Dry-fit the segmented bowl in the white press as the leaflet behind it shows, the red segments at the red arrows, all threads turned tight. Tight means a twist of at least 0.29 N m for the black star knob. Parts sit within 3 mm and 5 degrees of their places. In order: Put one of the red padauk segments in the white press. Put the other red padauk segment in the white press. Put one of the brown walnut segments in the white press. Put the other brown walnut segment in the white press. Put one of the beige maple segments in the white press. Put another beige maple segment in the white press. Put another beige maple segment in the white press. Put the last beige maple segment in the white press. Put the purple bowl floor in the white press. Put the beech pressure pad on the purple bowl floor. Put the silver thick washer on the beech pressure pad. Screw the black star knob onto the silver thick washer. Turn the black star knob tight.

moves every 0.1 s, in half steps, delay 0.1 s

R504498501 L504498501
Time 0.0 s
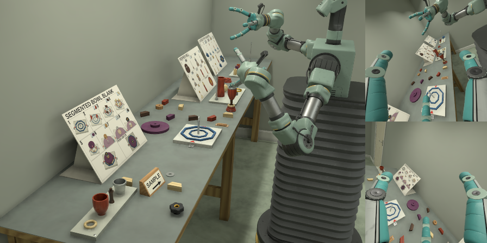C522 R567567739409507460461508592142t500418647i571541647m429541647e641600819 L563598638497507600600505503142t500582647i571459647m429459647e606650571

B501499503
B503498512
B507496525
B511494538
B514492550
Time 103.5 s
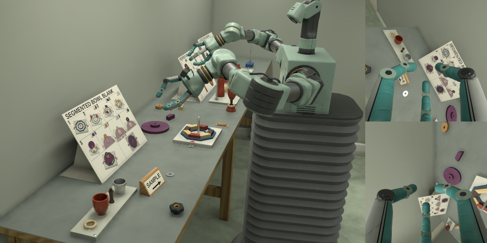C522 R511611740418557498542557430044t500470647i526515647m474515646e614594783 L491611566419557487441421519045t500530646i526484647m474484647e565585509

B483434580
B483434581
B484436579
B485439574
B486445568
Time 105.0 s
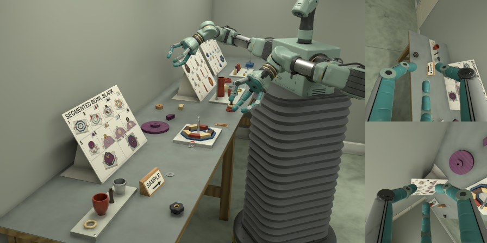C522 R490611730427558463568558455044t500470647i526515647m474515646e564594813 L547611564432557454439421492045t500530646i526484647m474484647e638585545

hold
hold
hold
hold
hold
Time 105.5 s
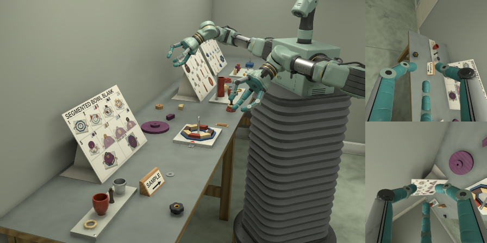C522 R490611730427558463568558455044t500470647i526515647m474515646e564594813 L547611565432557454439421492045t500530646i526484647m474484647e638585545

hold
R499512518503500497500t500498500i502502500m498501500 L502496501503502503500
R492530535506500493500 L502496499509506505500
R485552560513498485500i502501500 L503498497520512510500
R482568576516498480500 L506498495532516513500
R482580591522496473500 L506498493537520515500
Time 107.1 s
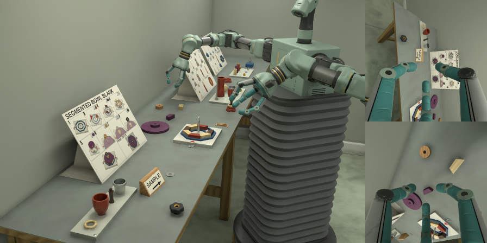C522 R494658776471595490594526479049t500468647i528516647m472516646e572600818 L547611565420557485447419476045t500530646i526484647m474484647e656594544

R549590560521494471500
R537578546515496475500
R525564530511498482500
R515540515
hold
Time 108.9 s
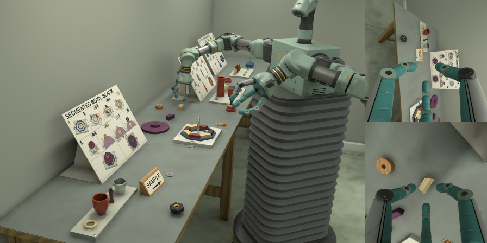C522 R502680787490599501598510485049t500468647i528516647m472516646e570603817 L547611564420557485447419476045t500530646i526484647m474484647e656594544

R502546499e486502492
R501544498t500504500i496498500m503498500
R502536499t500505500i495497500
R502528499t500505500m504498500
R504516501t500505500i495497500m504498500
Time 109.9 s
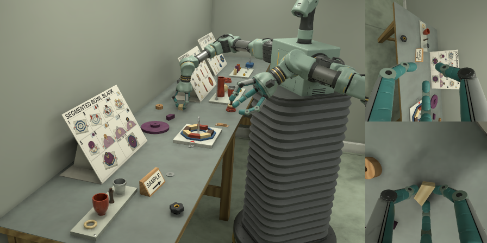C522 R503691787490599501598510486035t500473647i521513646m479513647e567605815 L547611565420557485447419476045t500530646i526484647m474484647e656594544

Rm505497499
Rt500502499i499499500m501499499
Rt500506498i495497498m504497498
Rt500510496i491494496m507495496
Rt500510497i490494496m509493496
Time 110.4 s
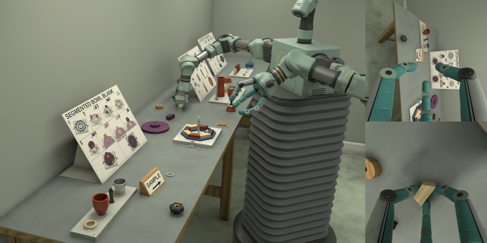C522 R503691787490599501598510486029t500474646i518512645m483511646e567605815 L547611565420557485447419476045t500530646i526484647m474484647e656594544

Rt500510497i494494497
R502486499t500509497i495495498m506494497
R503466497i497495498
R509452484
R517448461500498500500
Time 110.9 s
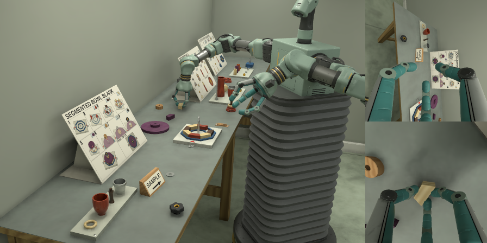C522 R503687786490599501598510486024t500474647i514511644m488511644e568604816 L547611565420557485447419476045t500530646i526484647m474484647e656594544

R530452432501494502500
R538460405501488502500
R545468388501482502500
R549476379499478502500
R550482377499476502500
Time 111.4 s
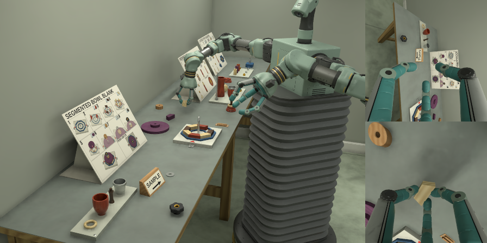C522 R510679767488599501599512495024t500474647i514511644m488511644e566603814 L547611564420557485447419476045t500530646i526484647m474484647e656594544

R552486378501474502500
R550488377501472502500
R550488377501472502500e433500445
R550488377499472502500e429500436
R550488377499474504500e425500427
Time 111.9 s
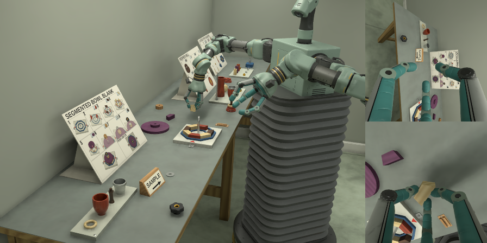C522 R520677741486599500598514514024t500474647i514511644m488511644e554603805 L547611564420557485447419476045t500530646i526484647m474484647e656594544

R552488378499474504500e424500418
R552488378499474504500
R552488378499474502500
R550492377499474502500
R549498381499474502500
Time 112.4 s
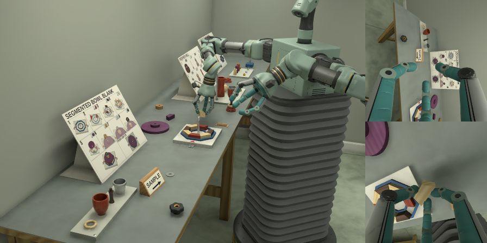C522 R530675714484599497593516533024t500474647i514511644m488511644e538604785 L547611564420557485447419476045t500530646i526484647m474484647e656594544

R545500386497476503500
R540508403498480501500
R532516426498484501500
R522518454
R512512479
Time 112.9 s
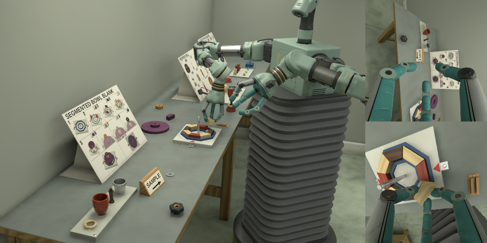C522 R538678694483598493587518546024t500474647i514511644m488511644e529608765 L547611564420557485447419476045t500530646i526484647m474484647e656594544

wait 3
L501496502
hold
hold
R501498504
R500500506
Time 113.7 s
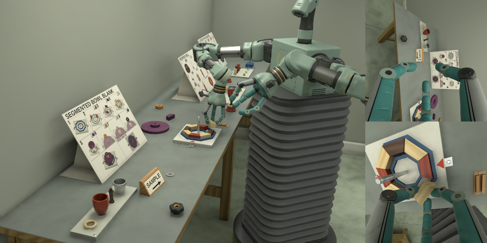C522 R538678694483598493587518546024t500474647i514511644m488511644e528608764 L547611564420557485447419476045t500530646i526484647m474484647e656594544

hold
hold
hold
R500504500499502502500
R498510499
R498518499500504500500
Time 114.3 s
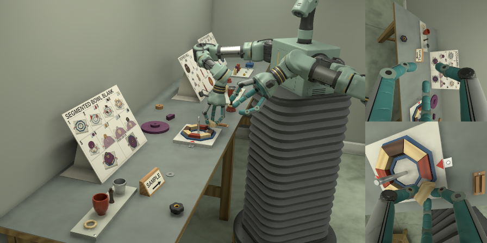C522 R538679694483598493587519545024t500474647i514511644m488511644e529609764 L547611564420557485447419476045t500530646i526484647m474484647e656594544

R496520499500502500500
R496518499
R494514498
R494510498
R496506499
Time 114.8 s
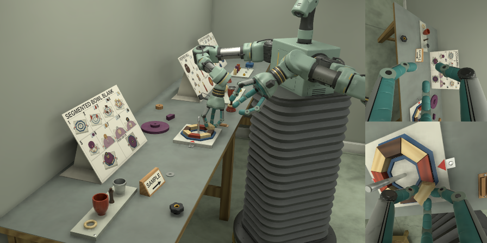C522 R537683693483598494588518544024t500474647i514511644m488511644e529612763 L547611564420557485447419476045t500530646i526484647m474484647e656594544

R498506501
R499506502
R501508502
R501508502
R503510503
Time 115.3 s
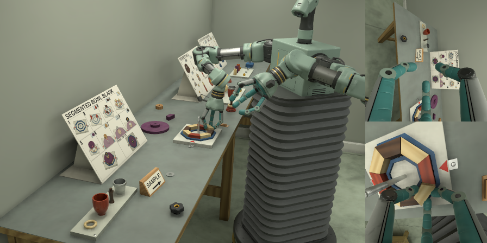C522 R536685693483598493588519544024t500474647i514511644m488511644e529613763 L547611564420557485447419476045t500530646i526484647m474484647e656594544

R501508502
Rt500506498i501497500m500497499
R501498502t500500499i507501501m492501501
Rt500496500i512504502m486504502
Rt500496500i512504503m485505503
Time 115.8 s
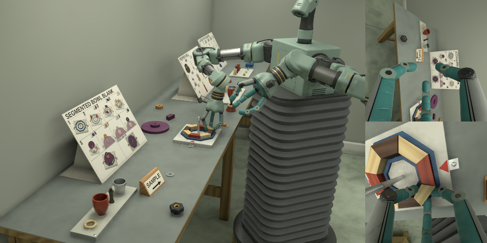C522 R537686693483598493588519544028t500473647i516512644m486511644e529614763 L547611564420557485447419476045t500530646i526484647m474484647e656594544

Rt500496500i511504502m487505502
Rt500498500i508504502m489505502
Ri507503501m491504502
Rt500501500
R503492503m494503502e497486497
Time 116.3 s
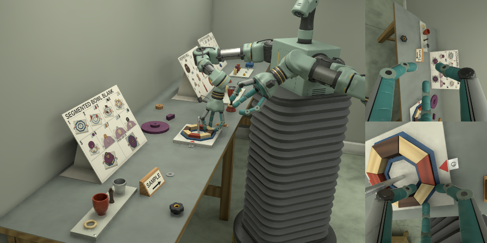C522 R537686693483598493588519544047t500469647i528516646m473515646e529613763 L547611564420557485447419476045t500530646i526484647m474484647e656594544

R505472504i502501501e496476499
R498454506t500491500i507505500m487507501
R481442509i504503500m494504500
R453446518501502498500m499501499
R422454525501506496500
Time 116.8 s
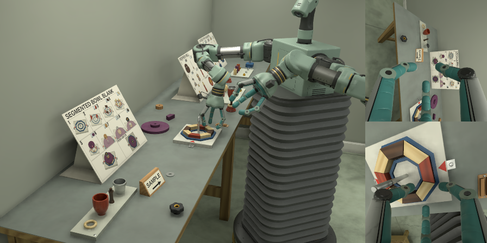C522 R535679694482598493588519544064t500462647i535520647m463521647e529607765 L547611564420557485447419476045t500530646i526484647m474484647e656594544

R396464530502510494500
R380472534502512492500
R374478534502514492500
R372482534503516490500
R372486534503516490500
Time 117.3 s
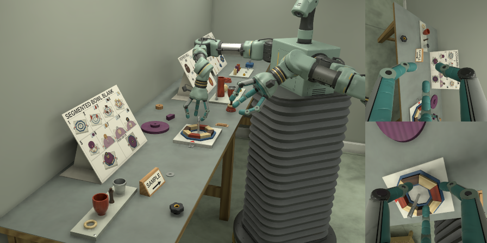C522 R512673700487599496592513538064t500461647i535520647m465520647e531602771 L547611564420557485447419476045t500530646i526484647m474484647e656594544

R374486534503516490500
R373490536503516490500
R373492536503516490500
R375498535502516492500
R382504533502514492500
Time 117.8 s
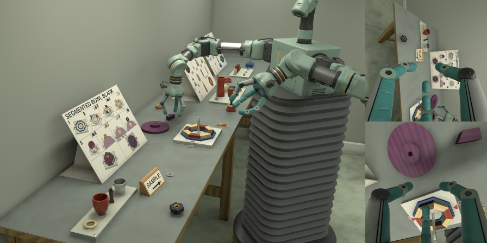C522 R485671707496600499596504527064t500461647i535520647m465520647e528600763 L547611564420557485447419476045t500530646i526484647m474484647e656594544

R402512528502512494500
R427522521501510496500
R456522514
R479514508
R494504507
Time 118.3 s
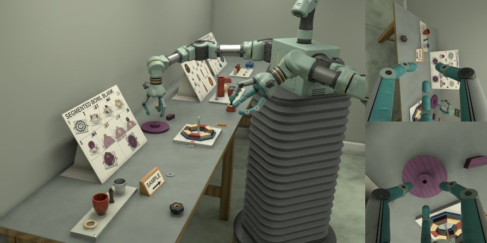C522 R468674712500600500598500519064t500461647i535520647m465520646e525604752 L547611564420557485447419476045t500530646i526484647m474484647e656594544

hold
hold
hold
R502512501
R504526499
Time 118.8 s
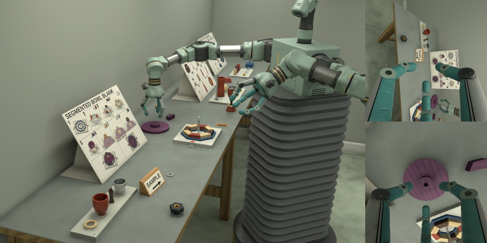C522 R467675712499600500598501519064t500461647i535520647m465520646e525604752 L547611564420557485447419476045t500530646i526484647m474484647e656594544

R504540499
R504544499
R504548501
R503546503t500504500i496498500m504498500
R501540502498500499500t500505500i495497500
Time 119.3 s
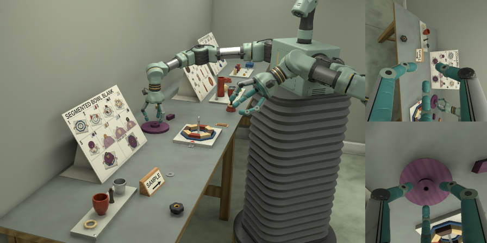C522 R467684712499600500598500519063t500461647i534520647m465520647e525610750 L547611564420557485447419476045t500530646i526484647m474484647e656594544

R501530502t500505500i495497500m504498500
R502518501t500505500i495497500m504498500
R504508501500500500500t500505500i495497500m504498500
Rt500505500i495497500m504498500
Rt500502500i495497500m504498500
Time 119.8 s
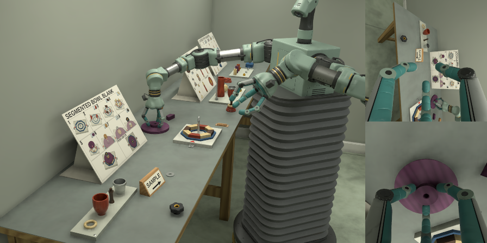C522 R467689712500600500598500519049t500468647i528516647m471516647e526612748 L547611564420557485447419476045t500530646i526484647m474484647e656594544

Ri498499500m501500500
Rt500507498i491495497m508496498
Rt500513495i484491493m515491494
Rt500517493i479488490m519488491
Rt500516494
Rm518489492
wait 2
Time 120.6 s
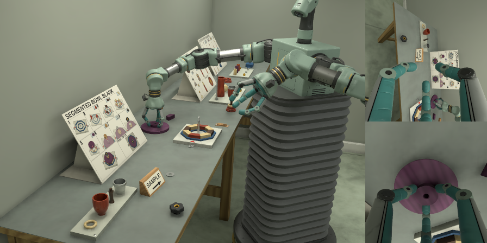C522 R467689712500600500598500520044t500470646i526514646m474516646e526613748 L547611564420557485447419476045t500530646i526484647m474484647e656594544

R504478501
R504454501
R506420500
R513398498
R527384491
R544384484
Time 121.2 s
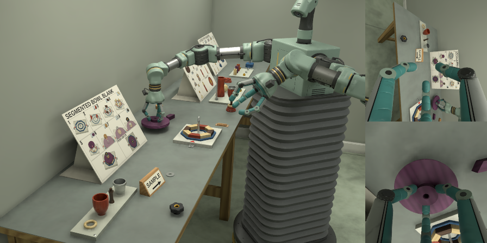C522 R469675711500600500598500519044t500470646i525515646m473515646e525603753 L547611564420557485447419476045t500530646i526484647m474484647e656594544

R565396471
R581412463
R598434455
R608452452
R612470449
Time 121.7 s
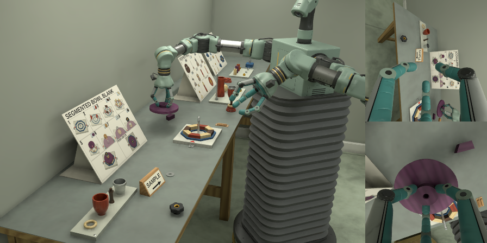C522 R486658703499600500598501519044t500470646i525515646m473515646e527592760 L547611564420557485447419476045t500530646i526484647m474484647e656594544

R615482448i482488492
R617492446
R615498446
R610502450
R600506456
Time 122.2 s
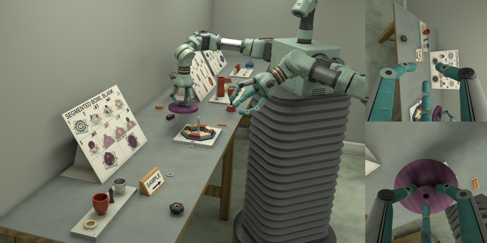C522 R507656692499600500598501519044t500470646i526515646m473515646e527592759 L547611564420557485447419476045t500530646i526484647m474484647e656594544

R581510465
R560514473
R535512485
hold
hold
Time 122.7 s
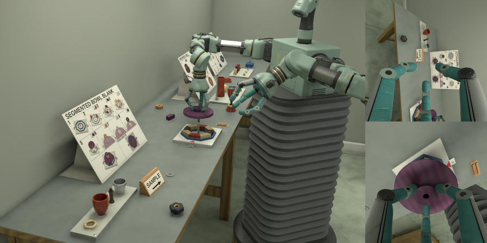C522 R521659685500600500598500519044t500470646i526515646m473515646e526595756 L547611564420557485447419476045t500530646i526484647m474484647e656594544

hold
R501502504
R500508506
R500510506
R501510504
R501508502
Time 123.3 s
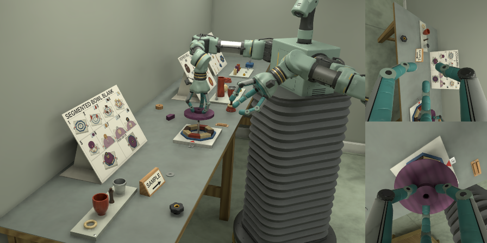C522 R521660686500600500598500519044t500470646i526515646m473515646e526596756 L547611564420557485447419476045t500530646i526484647m474484647e656594544

R501508502
R501508502i482487492
R501508502
R501510502
R501514502
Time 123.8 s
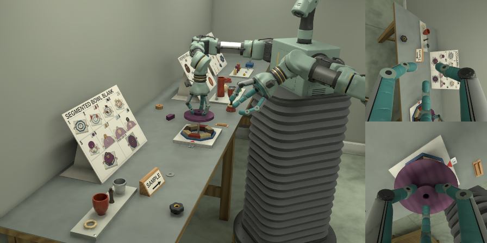C522 R521663686500600500598500519044t500470646i526514646m474515646e526598756 L547611564420557485447419476045t500530646i526484647m474484647e656594544

R501522502
R501528502
R501532502
R501534502
R501536502
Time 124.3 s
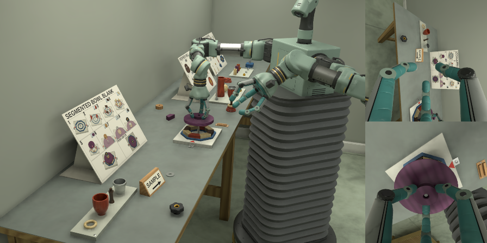C522 R521669686500600500598500519044t500470646i526514646m474515646e526602756 L547611564420557485447419476045t500530646i526484647m474484647e656594544

R501536502
R501534502
R503532503
R503528503
R501524502t500512496i486490494m514491494
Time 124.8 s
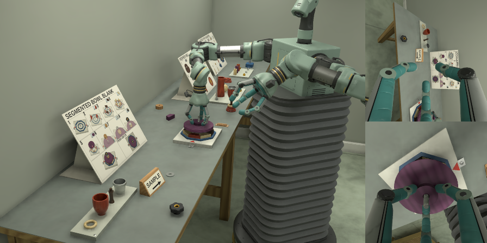C522 R521677686500600500598500519044t500470646i526514646m474515646e526607755 L547611564420557485447419476045t500530646i526484647m474484647e656594544

R501514502t500504499i495497499m505497499
Rt500499500i501500500m499500500
Rt500498500i502501500m498501500
Rt500497500i503502500m498502500
Rt500496500i504502500m497502500
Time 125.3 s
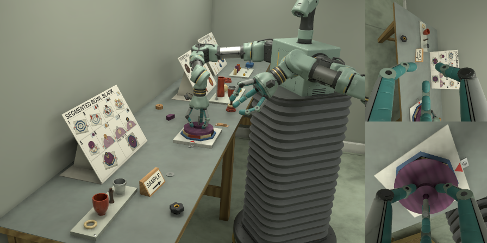C522 R521679686500600500598500519049t500467646i528516646m472516646e526608755 L547611564420557485447419476045t500530646i526484647m474484647e656594544

Rt500496500i505503500m495503500
Ri506503501
Ri505503501m495503501
Rt500499500i505503501m496502501
hold
Ri504503501
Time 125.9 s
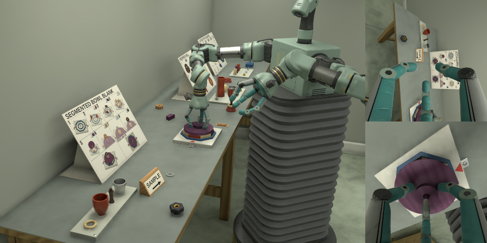C522 R521679686500600500598500519059t500463646i533519646m467519646e526608755 L547611564420557485447419476045t500530646i526484647m474484647e656594544

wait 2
R503478503
R501452504i501501500m499501500
R500414506t500504499i495497499m505497499
R497390512t500508498i488493497m511494497
R488382534t500501500i498499500m502499500
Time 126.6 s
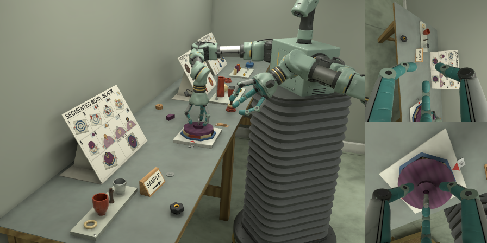C522 R521671686500600500598500519056t500465646i532519646m468518646e526601756 L547611564420557485447419476045t500530646i526484647m474484647e656594544

R477390558t500497501
R466412588501500502500
R458434609
R452458624503500505500
R448472629
